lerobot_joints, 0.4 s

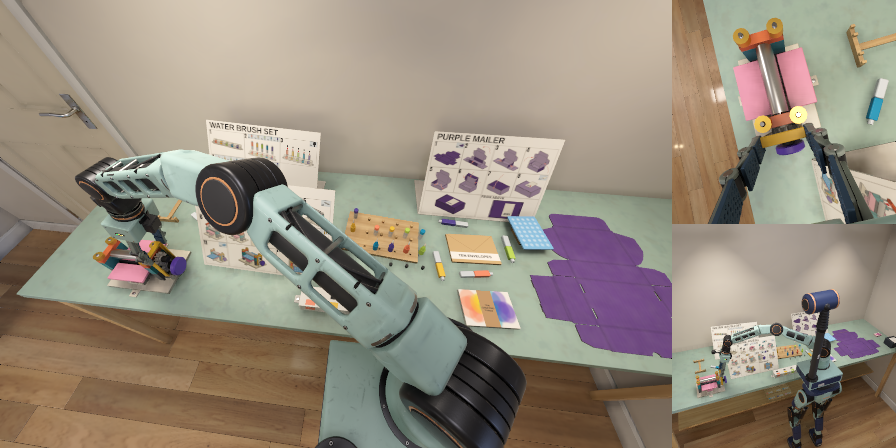R joints -54 68 31 47 -27 56 -13, 305 694 148, 0 26 -96, 100 -1 0, 59. Torso joints 427. Base. Head 6 53. Camera -6 143 754, 60 6 -80, 11 -99 0
{"j1.pos": -54.5, "j2.pos": 68.5, "j3.pos": 31.1, "j4.pos": 46.9, "j5.pos": -27.0, "j6.pos": 55.8, "j7.pos": -13.1, "grip.pos": 43, "t1.pos": 426.6, "forward.pos": 0.0, "left.pos": 0.0, "turn_left.pos": 0.0, "pan.pos": 6.1, "tilt.pos": 53.1}

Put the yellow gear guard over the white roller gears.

{"j1.pos": -54.4, "j2.pos": 68.5, "j3.pos": 30.8, "j4.pos": 48.1, "j5.pos": -27.3, "j6.pos": 54.1, "j7.pos": -12.7, "grip.pos": 36, "t1.pos": 426.6, "forward.pos": 0.0, "left.pos": 0.0, "turn_left.pos": 0.0, "pan.pos": 6.0, "tilt.pos": 53.1}
